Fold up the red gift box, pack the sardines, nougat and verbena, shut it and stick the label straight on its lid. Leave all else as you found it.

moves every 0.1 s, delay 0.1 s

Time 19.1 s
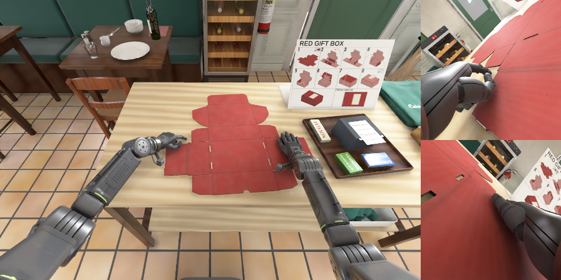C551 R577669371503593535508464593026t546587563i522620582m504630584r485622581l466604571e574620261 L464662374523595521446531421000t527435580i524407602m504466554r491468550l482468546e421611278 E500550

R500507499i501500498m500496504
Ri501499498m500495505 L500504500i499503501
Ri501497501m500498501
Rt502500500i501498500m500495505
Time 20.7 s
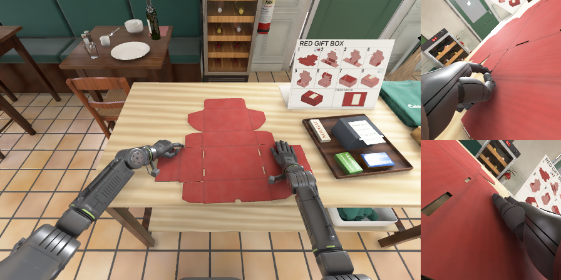C550 R568669358503593536509464593025t546587563i523621580m504628584r484622581l466603572e567625247 L461662363524595522445532422000t527434579i525407602m504466554r491468550l482468546e413614268 E500550

R477504465m500497504r502495504l501500498e499502470 L478502472499503501500
R477504465498502501500t501500499i500498504m500497504r501498501l500501498e500501470 L478502472
R476504465t498501500i500498503m500497505l500501497e503500472 L478502472i499507502
R476504465497502501500t501500500l500502496e502499472 L477502471499502500500
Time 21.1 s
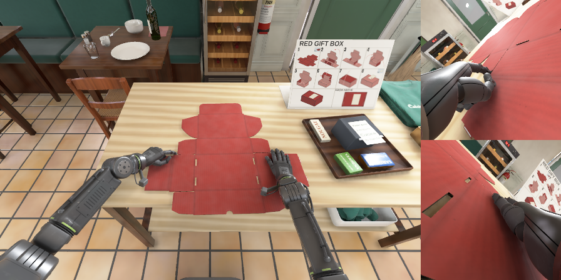C550 R560670347505593536511464593025t546587563i522621581m504629584r485621582l467603572e565627236 L454663355524595521444532424000t527434579i525407602m504466554r491468550l482468546e405613260 E500550

R477504465r500499501l499502496e502498473 L477502471499502500500
R477504464r500500501l499502495e499498473 L477502472499502500500i499507503
R477504464498501500500i502498502l499500498e500497474 L478502472499502501500
R477504464498502500500i502497504r500497504e499497474 L478502472499502501500i499508503
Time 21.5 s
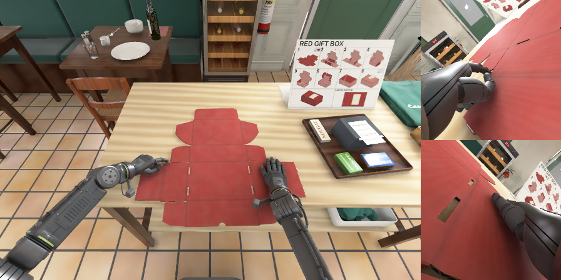C550 R553669337505593536513464592026t547587562i521622580m504629585r485623580l466604571e565627227 L447663346525595521442532425000t527434579i525407602m504466554r491468550l482468546e398610253 E500550

R479504468t499500500i503497503m501496505l500499500e500496478 L480502474499502501500
R485504477i502496504e501497486 L486502481i499508503
Ri502497503
Rr500496504l500501499
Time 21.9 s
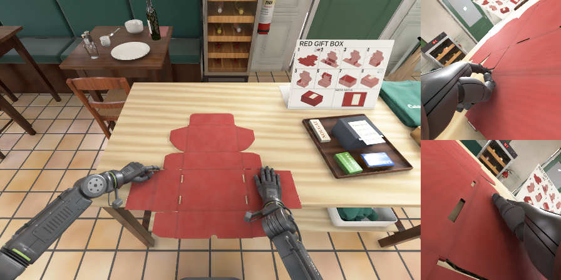C550 R546669328506593536515463592026t546587562i522622580m503629585r485623580l466603572e564626220 L440663338525595521441532426000t527434579i524407602m504466554r491468550l482468546e393607247 E500550

R500505497497500501500i502496503m501496505 Li499507502
Ri502497502r500496505l500501498 Li499507502
Ri502496503m502495505l500502497
R502497501i502497502m502493507l500501498 L497494501i499508502
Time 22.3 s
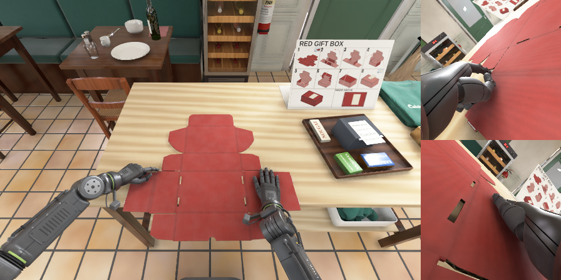C550 R545669326505593536515463592026t546587562i522622580m503630585r486623580l466603572e564625219 L439663338525595520441532426000t527434579i524407602m504466554r491468550l482468546e392606246 E500550

R505487504i502496502l500500499 L494484505i499509502
R504477500498497500500i502498500m501496504l500501499 L496473506498501500500
R501470491499492500500r499497503 L501467505498503499500i500501500
R496472477501484501500i499502498m499503497r499501498 L508470503496505499500i501496499
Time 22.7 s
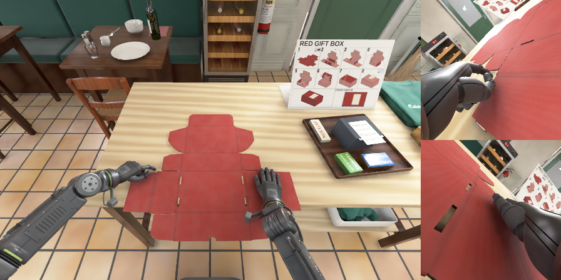C550 R546666327505594535515465593021t546587562i524618583m505624591r486619585l467602573e567625219 L438659338525595519441531426000t527434579i523415603m504466554r491468550l482468546e391605246 E500550

R491481464502477501500i498502499m499504496r500503497l499502498 L514479503494507498500i501495499
R488491457503473502500m499504496 L517488504493508497500i501495499
R487496454503470502500i499500501r500502498 L519493505492508497500i500496499
R486498454503469502500i500500501 L518494505492508497500
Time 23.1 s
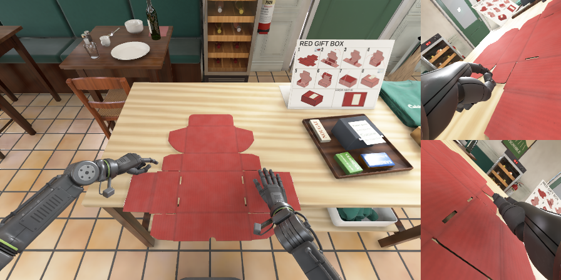C550 R543659316496593537491463592025t546587562i522620581m504628586r485622582l466604571e584616212 L442651340528595511436527428000t527434579i524409602m504466554r491468550l482468546e390603252 E500550

R486498453503469502500l500501499 L518494506493509497500
R486498453503469502500 L518494505493509497500
R486498453503469502500 L519495505492509497500
R487498453503469502500 L518495505492509497500
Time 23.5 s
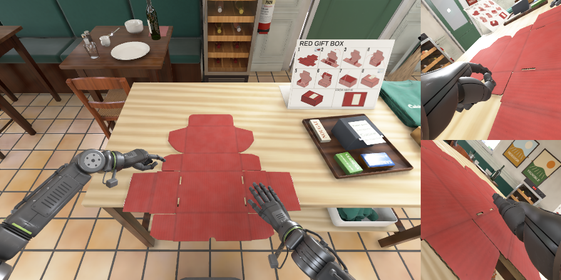C550 R538658303484592537465460585025t546587562i523621582m503629586r485622582l466604570e597607210 L447650341532595501431524432000t527434579i524408602m504466554r491468550l482468546e393604257 E500550

R487498454502469502500 L518495505492508497500
R490498463502475502500 L514495504494506497500
R494499477
R497500489500493501500 L504498500499502499500
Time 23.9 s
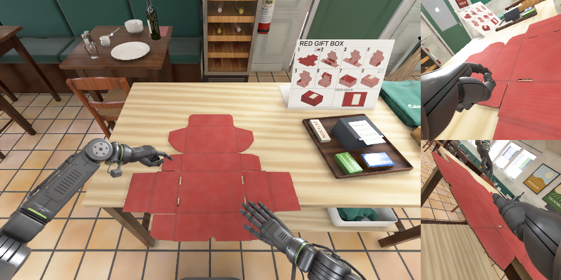C551 R533658289471590533440457567025t546587562i523620582m503629586r485622582l466605570e609596213 L453648343534593490425521437000t527434579i524408602m504466554r491468550l482468546e397604264 E500550

L501499499
hold
hold
hold
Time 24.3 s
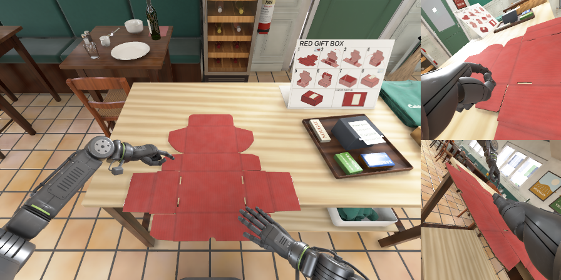C550 R533658287469590531436456564025t546587562i523620582m503629586r485622582l466605570e610595215 L454648343535593488424521438000t527434579i524408602m504466554r491468550l482468546e398604265 E500550

hold
L500500500
hold
hold
L499500499
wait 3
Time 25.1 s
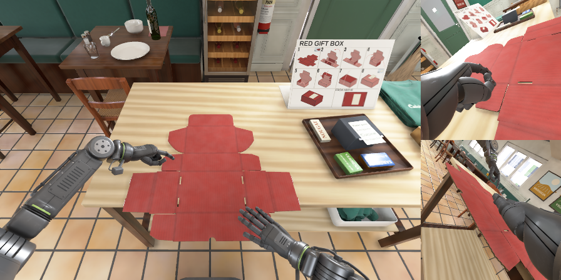C551 R533658287469590531436456564025t546587562i523620582m503629586r485622582l466605570e610595215 L454648343535593488424521438000t527434579i524408602m504466554r491468550l482468546e398604265 E500550

B500501498
B498507491
B496516479
B494527465
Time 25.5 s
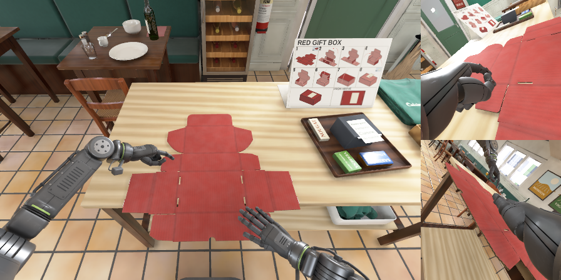C551 R532658287468590530437456564025t546587562i523620582m503629586r485622582l466605570e610595216 L453648343535593488424520438000t527434579i524408602m504466554r491468550l482468546e397604264 E500550

B492536452
B490544441
B489551432
B489556426
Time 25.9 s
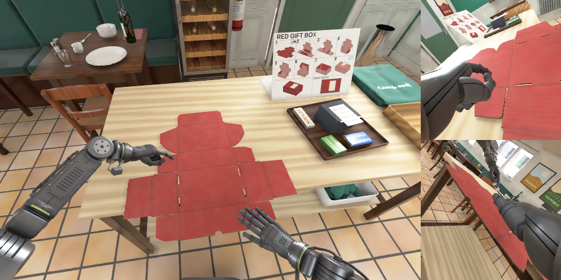C550 R532658287469590531436456564025t546587562i523620582m503629586r485622582l466605570e613595218 L454648343535593488424521438000t527434579i524408602m504466554r491468550l482468546e399604264 E500550

L500500500 B489558422
B489559422
B489557424
B489554428
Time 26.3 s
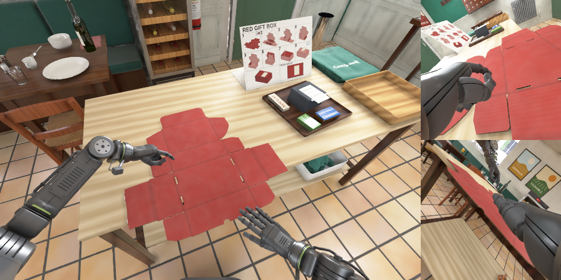C550 R533658287469590531436456564025t546587562i523620582m503629586r485622582l466605570e614595219 L454648343535593488424521438000t527434579i524408602m504466554r491468550l482468546e400604264 E500550

B490549435
B491542444
B493532456
R502500500 B495523469
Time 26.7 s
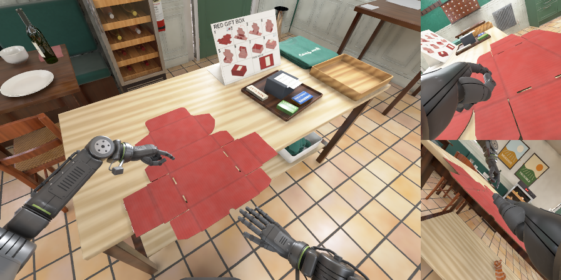C550 R533658287469590531436456564025t546587562i523620582m503629586r485622582l466605570e613595218 L455648343535593488424521438000t527434579i524408602m504466554r491468550l482468546e400604265 E500550

B497513483
hold
hold
hold
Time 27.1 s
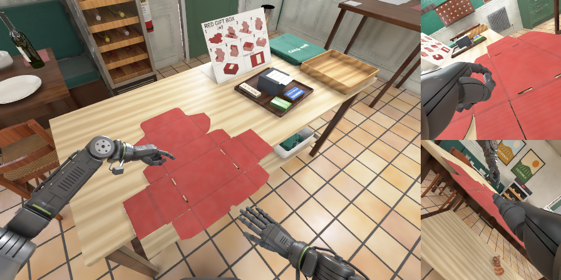C550 R533658287469590531436456564025t546587562i523620582m503629586r485622582l466605570e611595215 L454648343535593488424521438000t527434579i524408602m504466554r491468550l482468546e398604266 E500550

hold
hold
R496520496 L503515507498503498500
R493541493 L508529514497505497500
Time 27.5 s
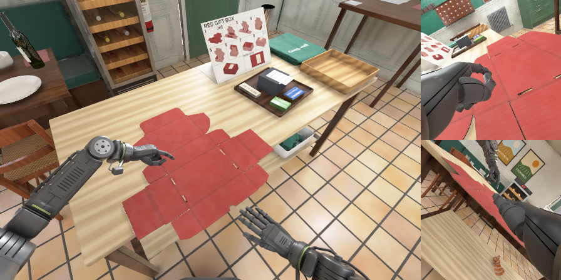C550 R533658287469590531436456564025t546587562i523620582m503629586r485622582l466605570e611595215 L454648343535593488424521438000t527434579i524408602m504466554r491468550l482468546e398604266 E500550

R490557492 L509537514496505497500
R487558495 L507535509
R481546507500500499500 L503526503
R475529520 L501517500
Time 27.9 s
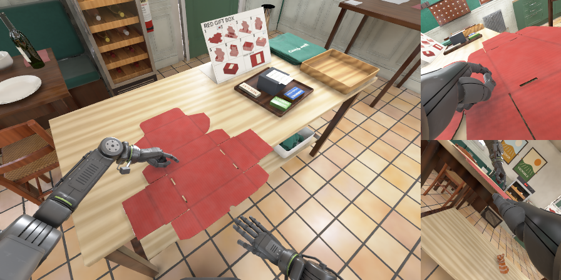C551 R529675285468590531437456564025t546587562i523620582m503629586r485622582l466605570e602603213 L456659347537591483422521441000t527434579i524408602m504466554r491468550l482468546e406607272 E500550

R473507531501499500500 L500509499
R476488534501498501500
R483469528502496503500 Li499502501
R490456520504495504500
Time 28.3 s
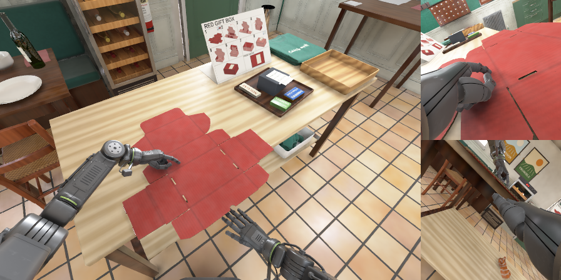C550 R521677295468589531436455562025t546587562i523620582m503629586r485622582l466605570e597611222 L457662347538591484422522441000t527434579i526405601m504466554r491468550l482468546e409608273 E500550

R494449514505495506500 Li497504502
R494447514505495506500m500501499
R491448516505494507500 Li496505502
R489450520505494507500 Li497506502
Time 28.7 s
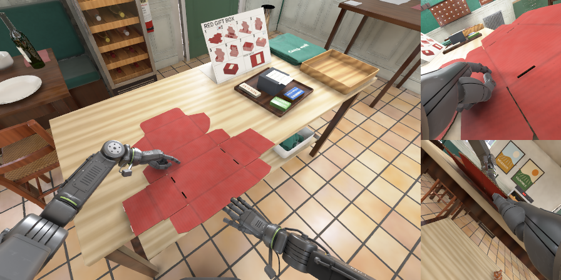C550 R518660301461585534435448555024t546587562i523620582m504628587r485622582l466605570e604606231 L457662348538591484422522441000t527434579i525405601m504466554r491468550l482468546e409608273 E500550

R486452524505494507500m500502497 Li497506503
R484455527505494507500 L500503499
R481458530505494507500m500502497 Li496507503
R479461533505494507500 Li496506502
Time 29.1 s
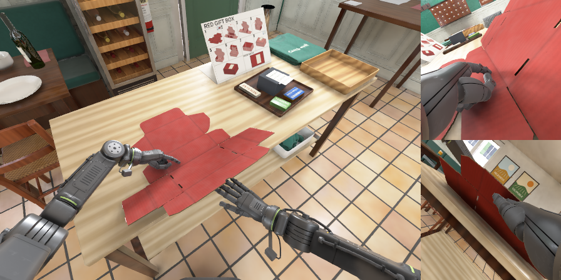C550 R514646308453581535436441549024t546587562i523620582m503627589r485622582l466605570e607603239 L457662348538591484422522441000t527434579i525405601m504466554r491468550l482468546e409608273 E500550

R477464536505495506500m501503495r500501499
R475467538505495506500m501503495 Li496507502
R473470539504495505500m500504494r500501498 Li496508503
R474474538503496504500m500504494 Li496509503
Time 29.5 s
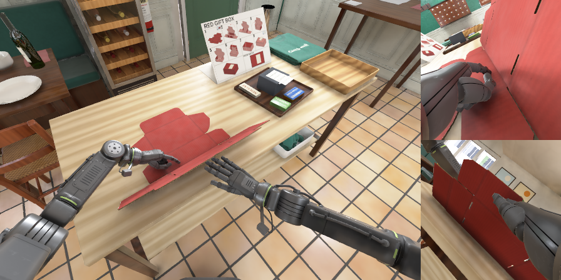C550 R505634322445575536437434541024t546587562i523620582m504627589r485621582l466605570e605600257 L457662348538591484422523441000t527434579i525405601m504466554r491468550l482468546e409608273 E500550

R480481528m500504493
R489489515m500504493 Li496510503
Rm499505492r500500501
Rm499505491r500500501 Li495510503
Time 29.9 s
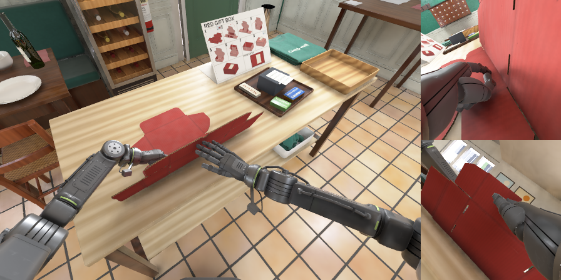C551 R500629328443574536438432539024t546587562i523620582m504628587r485622581l466605570e602599265 L457662347539591484422523441000t527434579i525406601m504466554r491468550l482468546e409608273 E500550

Rm499505490 Li495510504
Rm499505490
Rm499505490r500501498 Li496511504
Rm499503493r500501498
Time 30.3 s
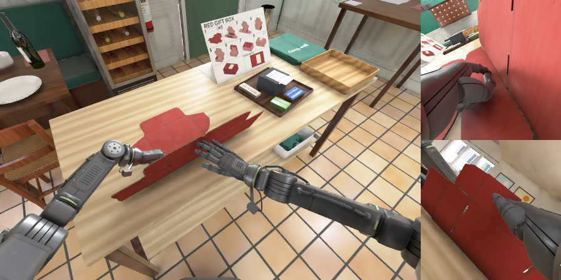C550 R500629329443573536438432539027t546587562i523620582m504632579r485622582l466605570e602599266 L457662348539591484422523441000t527434579i524406601m504466554r491468550l482468546e409608273 E500550

R499500501m499501497r500500499
Rr500499501
R499501500m499499502
Rm499499503 Li496512503
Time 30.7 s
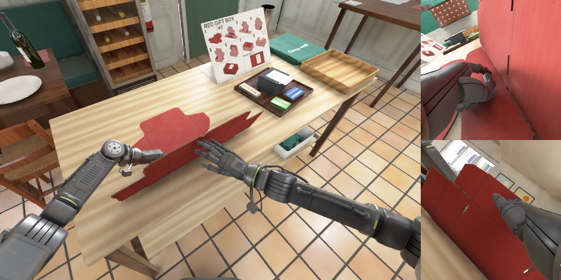C550 R500629329443573537438432539027t546587562i523620582m504634575r485622581l466605570e602599266 L457662348539591484422523441000t527434579i524406602m504466554r491468550l482468546e409608273 E500550

Rm499498504
Rm499498504
Rm499498504 Li496512504
R506504492499500499500m499498504 Li496513504
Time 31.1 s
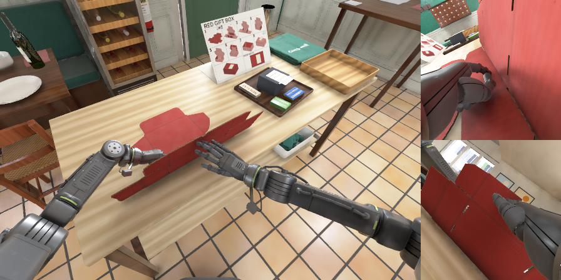C550 R500629329443573537438432539027t546587562i523620582m504633578r485622582l466605570e602599266 L457662348539591484422523441000t527434579i524407601m504466554r491468550l482468546e409608273 E500550

R518513476498499497500m499498504
R529523462497498496500m499498504
R535530454496498494500m499498504
R537535453496497493500
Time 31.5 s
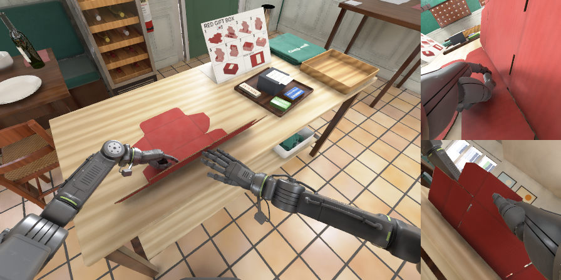C550 R506634321444575535436434539026t546587562i523620582m503631583r485621582l466605570e605598260 L457661348539591484422523441000t527434579i524407602m504466554r491468550l482468546e409608273 E500550

R536539455495497492500m499497504 Li495514504
R535531457495496492500m500498502
R534515459495496491500
R527492468494495490500 L499500498
